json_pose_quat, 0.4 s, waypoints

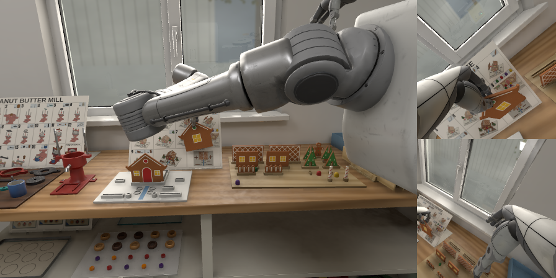R 539 -53 1395, 17 28 -94, 98 4 19, 104, tips 9 -10 133, 25 112 135, 7 113 135, -11 113 131. L 715 379 1060, 6 1 -100, -98 20 -6, 2, tips 17 -42 134, 25 -60 135, 7 -60 135, -11 -46 61. Base. Camera -309 477 1281, 95 -15 -27, -16 -99 -2
{"right": {"position": [0.539, -0.053, 1.395], "rotation": [0.032, -0.673, -0.721, -0.164], "gripper": 0.104, "thumb": [0.009, -0.010, 0.133], "index": [0.025, 0.112, 0.135], "middle": [0.007, 0.113, 0.135], "ring": [-0.011, 0.113, 0.131]}, "left": {"position": [0.715, 0.379, 1.060], "rotation": [0.028, -0.630, 0.776, -0.015], "gripper": 0.002, "thumb": [0.017, -0.042, 0.134], "index": [0.025, -0.060, 0.135], "middle": [0.007, -0.060, 0.135], "ring": [-0.011, -0.046, 0.061]}, "base": [0.000, 0.000, 0.000]}

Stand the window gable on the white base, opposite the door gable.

{"left": {"position": [0.684, 0.538, 1.023], "rotation": [0.033, -0.636, 0.771, -0.009], "gripper": 0.000, "thumb": [0.017, -0.056, 0.129], "index": [0.024, -0.053, 0.133], "middle": [0.007, -0.054, 0.132], "ring": [-0.011, -0.046, 0.060]}, "base": [0.000, 0.000, 0.001]}
